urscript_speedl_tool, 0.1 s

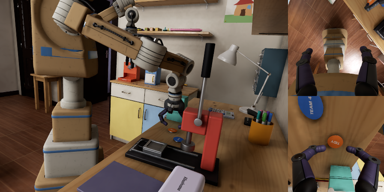R 162 336 803, 7 98 16, -92 0 40, 50, tips 0 -33 131, 0 33 132. L -71 70 960, 0 100 0, 26 0 -96, 126, tips 0 75 146, 0 -74 147. Camera 1116, 2 24 97, 100 -7 0

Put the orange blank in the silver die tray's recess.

speedl(in_tool([0.015, -0.018, 0.040, 0.00, 0.00, 0.00]), a=5) # right
rq_move(153) # right
set_thumb([0.000, 0.000, 0.000]) # right
set_index([0.000, 0.000, 0.000]) # right
speedl(in_tool([0.000, 0.000, 0.000, 0.00, 0.00, 0.00]), a=5) # left
rq_move(0) # left
set_thumb([0.000, 0.000, 0.000]) # left
set_index([0.000, 0.000, 0.000]) # left
